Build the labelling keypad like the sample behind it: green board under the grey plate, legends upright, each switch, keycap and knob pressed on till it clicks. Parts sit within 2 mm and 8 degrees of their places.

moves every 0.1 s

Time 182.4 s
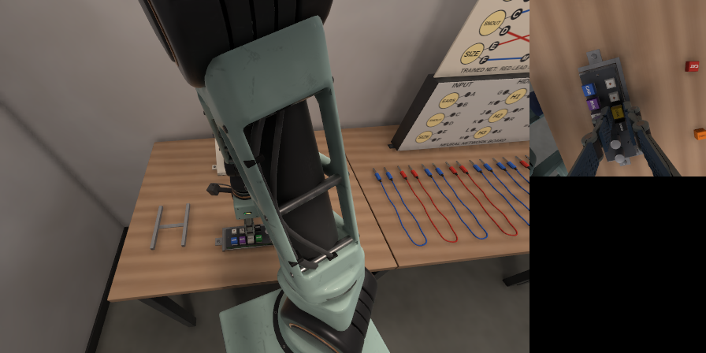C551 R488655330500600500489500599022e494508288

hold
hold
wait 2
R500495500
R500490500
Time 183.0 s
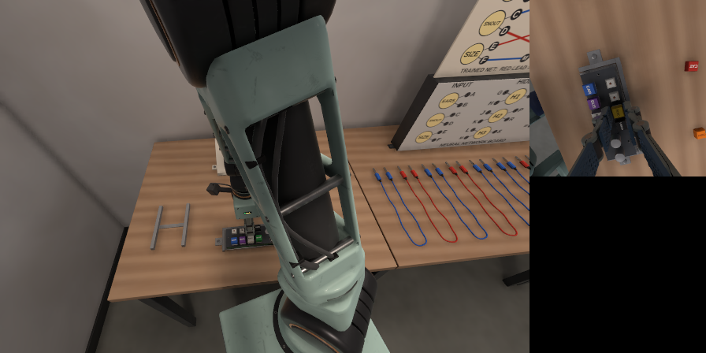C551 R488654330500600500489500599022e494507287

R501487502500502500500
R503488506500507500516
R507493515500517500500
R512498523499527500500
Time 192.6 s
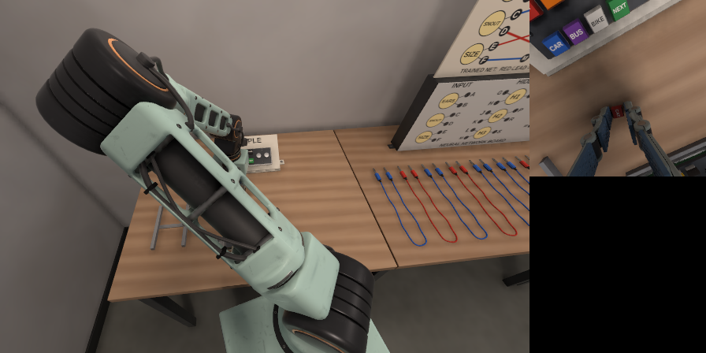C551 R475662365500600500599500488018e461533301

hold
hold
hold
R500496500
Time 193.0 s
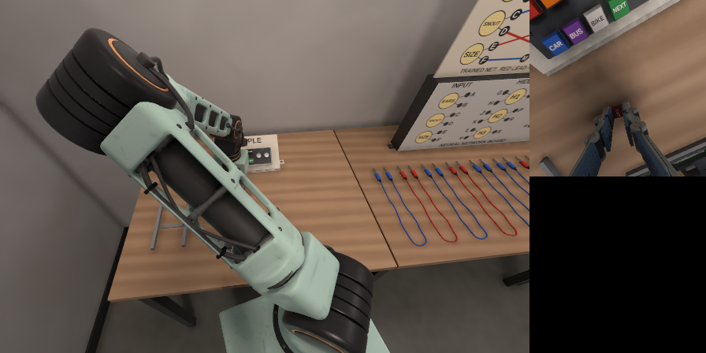C551 R475662365500600500599500488017e461533301

R500491498500498500500
R500481494500491500500
R500474488500483500500e513479481
R501475479500471500500e518475478
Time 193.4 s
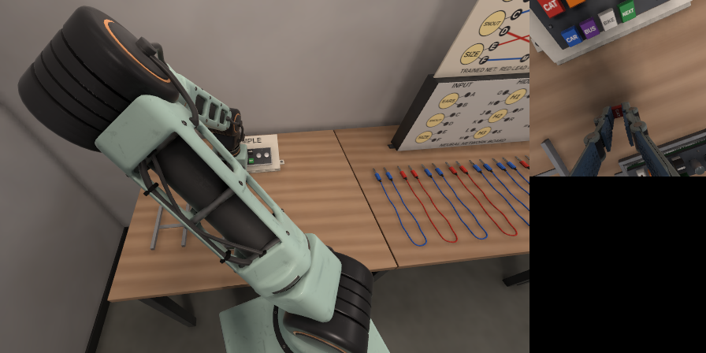C551 R475654362500600500600500501017e465527296

R502482472500461500500e523473479
R501491469499456500500e525476484
R501498467499453500500e526479487
R501500467500453500500
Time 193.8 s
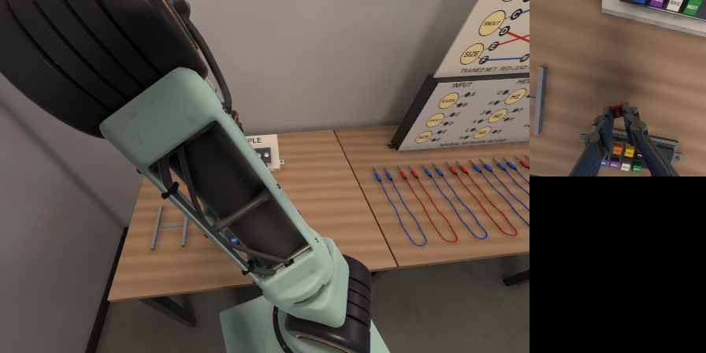C551 R476649349499600500578500562017e476516288

R501500467500454500500
R502500468500455499500
R502500471500458499500
R501500475499464500500
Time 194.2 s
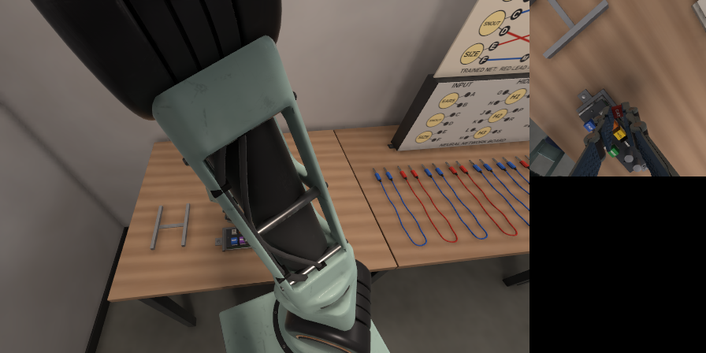C551 R476649335500600501521499598017e488509283

R501501480499472500500
R500505487499483500500
R500508493500491500500
R500507497500496500500
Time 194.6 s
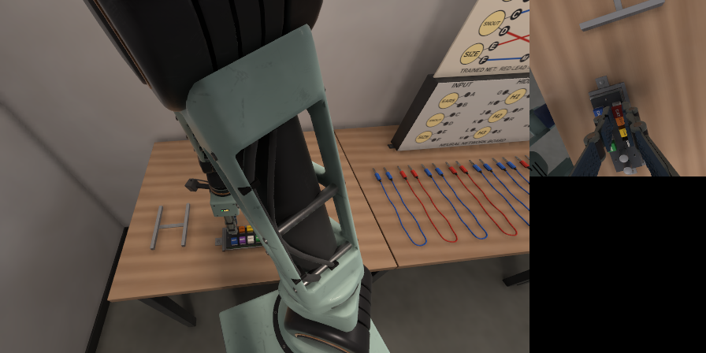C551 R476651329500600500491500600017e491507283

R500504499e494502501
R500502501
hold
hold
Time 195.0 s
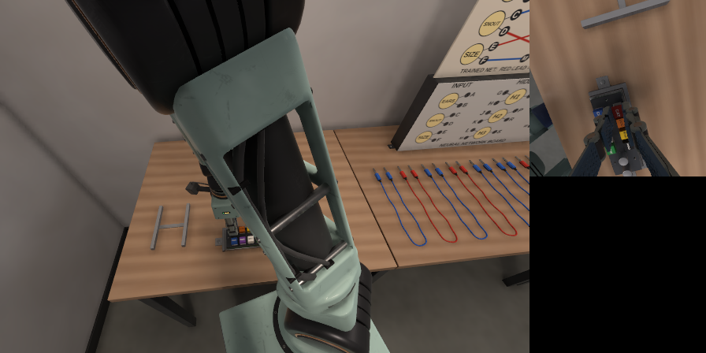C551 R476653329500600500490500600017e489508283

hold
R500501500
R500502500500499500500
R500503500
R500505500
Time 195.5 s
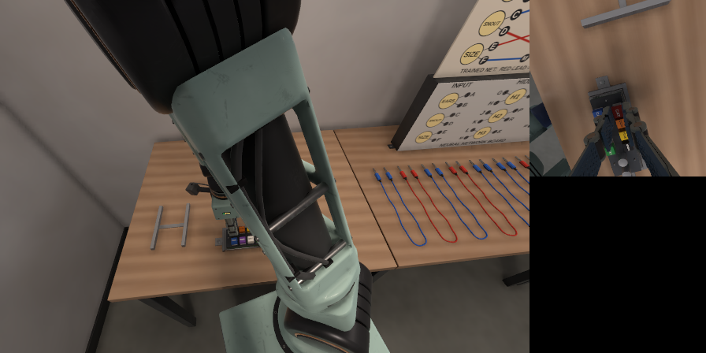C551 R476653329500600500489500599017e488508284

R500506500
R500506500
R500506500
R500508500
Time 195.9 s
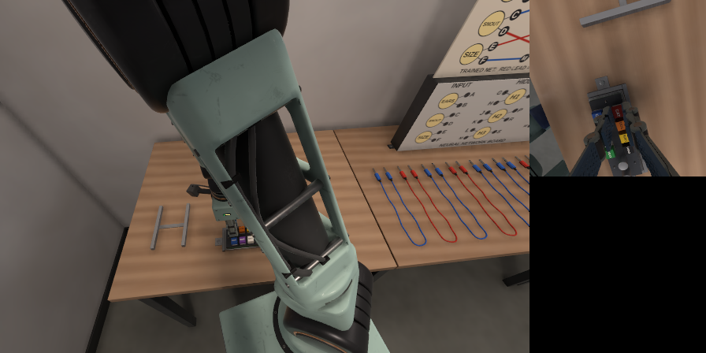C551 R476655329500600500489500599017e487509285

hold
hold
R501505499
R501502499500500500510
R501501500500500500505
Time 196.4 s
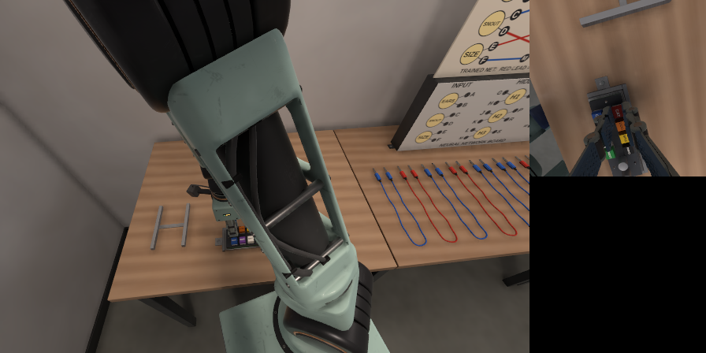C551 R476655329500600500489500599017e488509285

R500501500
R500499500
hold
hold
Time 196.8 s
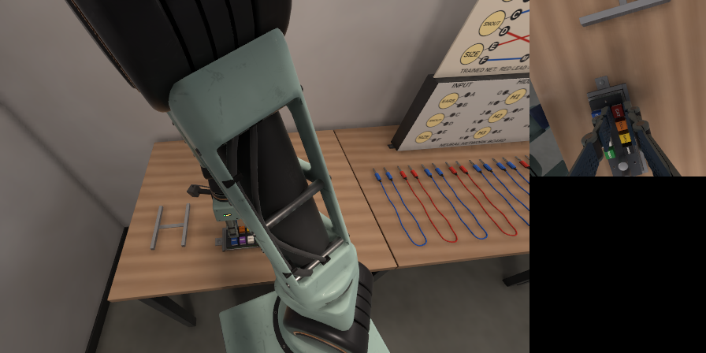C551 R476655329500600500489500599022e488509285

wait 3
R500498500
R500494500
R501484500
R503474501500500500540
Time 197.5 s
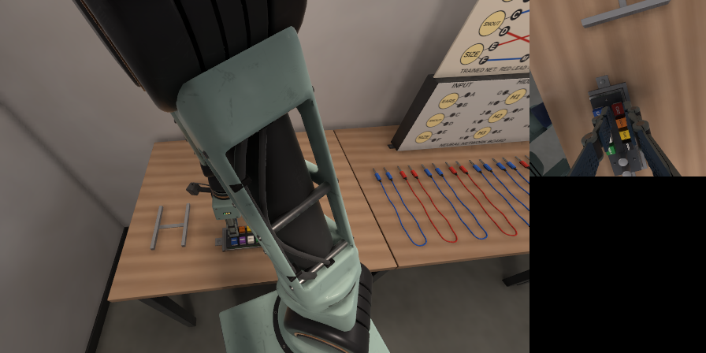C551 R477652329500600500489500599022e491507282

R509465502500500500540
R515461503499500499540
R518463504499500499540
R517470504500500500540
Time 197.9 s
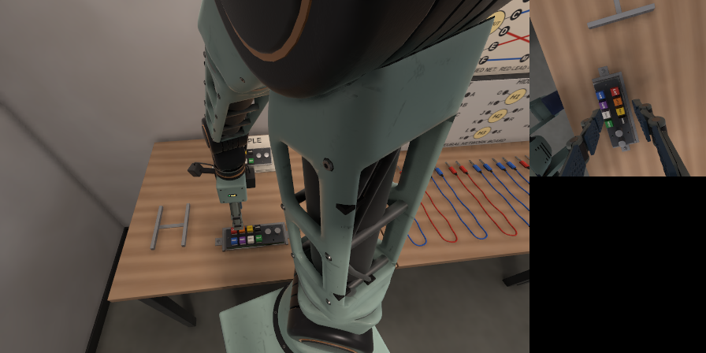C551 R482635330500600500489500599060e509502275

R511481502500500499540
R506491501500500499536
hold
hold
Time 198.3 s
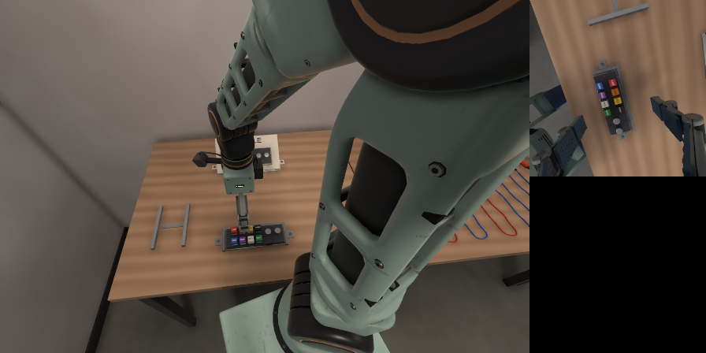C551 R485630330500600500489500599110e518501273

R500500500
hold
hold
hold
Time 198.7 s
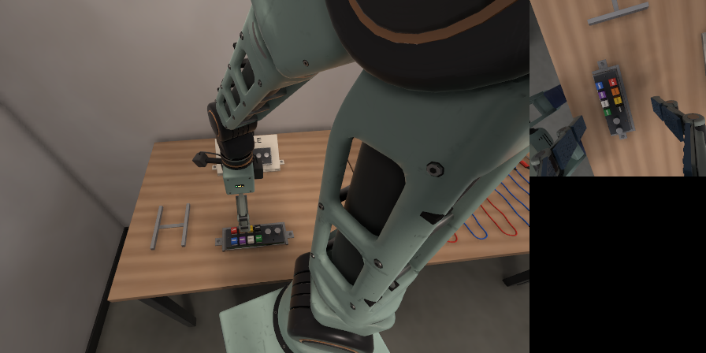C551 R485630330500600500489500599110e518501273

hold
hold
hold
hold
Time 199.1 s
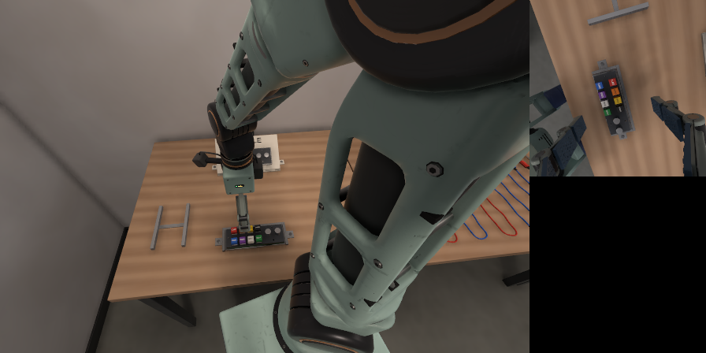C551 R485630330500600500489500599110e517501273

done
